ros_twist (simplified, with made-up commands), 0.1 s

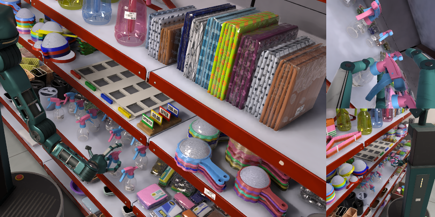R 523 133 108, 45 86 -24, 82 -29 48, 67, tips 0 -27 153, 63 37 152, -22 13 154. Base. Camera 940 -1126 1315, -14 82 -56, 96 25 12

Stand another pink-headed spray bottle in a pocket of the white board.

twist: {linear: {x: 0.000, y: 0.000, z: 0.000}, angular: {x: 0.00, y: 0.00, z: 0.00}}
gripper: {position: 0.052}
thumb: {thumb_x: 0.000, thumb_y: 0.014, thumb_z: 0.003}
index: {index_x: 0.000, index_y: 0.000, index_z: 0.000}
middle: {middle_x: 0.000, middle_y: 0.000, middle_z: 0.000}
cmd_vel: {linear: {x: 0.000, y: 0.000}, angular: {z: 0.00}}
